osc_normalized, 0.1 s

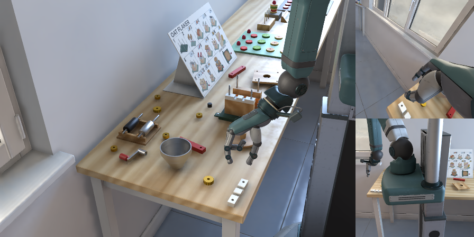R 336 -337 176, 31 -2 -95, 29 -95 12, 20, tips 15 22 124, 16 72 126, 6 43 74. Base. Camera 1166 -209 849, -79 -28 -54, -30 95 -5

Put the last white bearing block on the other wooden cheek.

[-0.033, -0.006, -0.078, 0.022, -0.036, -0.062, 0.57, 0.000, 0.000, 0.000, 0.000, 0.000, 0.000, 0.000, 0.000, 0.000, 0.000, 0.000, 0.000]
